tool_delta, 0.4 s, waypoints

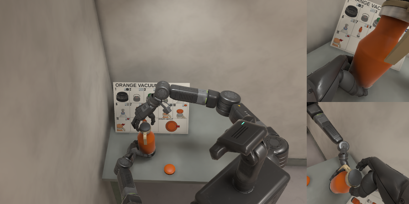R -86 1191 910, 0 100 0, -93 0 -38, 63, tips 15 8 124, 23 85 125, 6 85 126, -10 41 63, -22 40 58. L -95 1394 902, 73 59 35, 43 0 -90, 85, tips 15 2 125, 24 -98 125, 5 -98 126, -10 -43 56, -22 -42 51. Base. Camera 1418, -3 74 67, 100 4 0

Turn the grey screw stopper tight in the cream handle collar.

R500501500499500459501t500500500i500500500m500500500r500500502l501499502 L499500500500500500485t502469499i500513502m500517499r500500500l500500500 B500500500
